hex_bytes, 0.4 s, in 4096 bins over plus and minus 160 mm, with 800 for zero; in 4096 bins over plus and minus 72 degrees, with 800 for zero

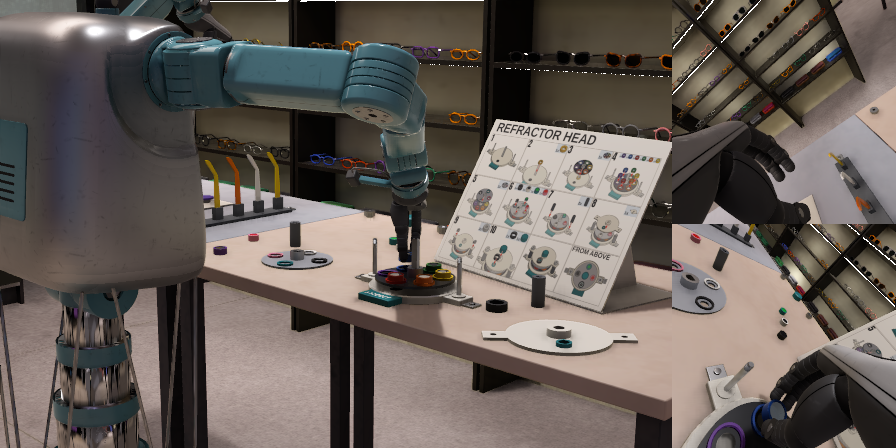R 123 421 1751, 0 100 0, 28 0 96, 20, tips 16 29 124, 24 64 125, 6 64 125. L -265 144 2310, 0 100 0, -58 0 -82, 36, tips 15 -21 125, 24 -72 125, 6 -73 125. Base. Camera 1340, 0 21 98, 100 0 0

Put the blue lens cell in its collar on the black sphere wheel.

7F47E586E7FC7F37F3F2B8008008008008008008008008008008008008008008009EB800800800800800800800800800800800800
